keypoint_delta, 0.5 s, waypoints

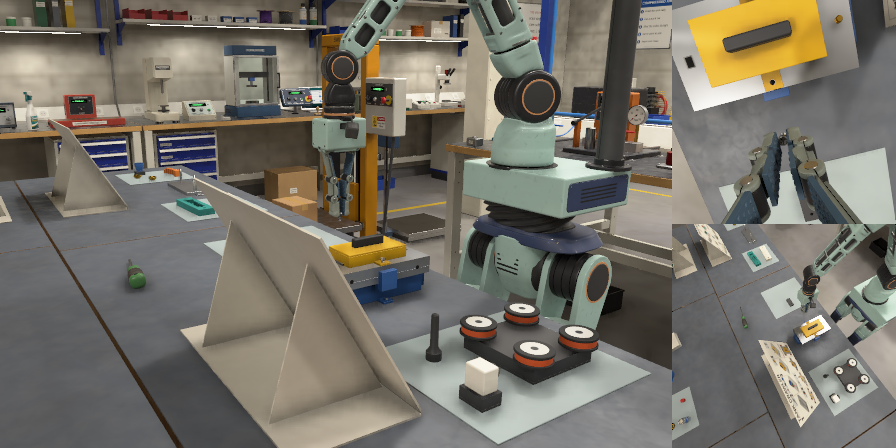R 5 287 1228, 0 100 0, -84 0 -54, 10. Base. Camera 442, 0 26 97, 100 0 0

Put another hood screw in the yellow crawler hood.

R527538457494499493510500503 B500500500
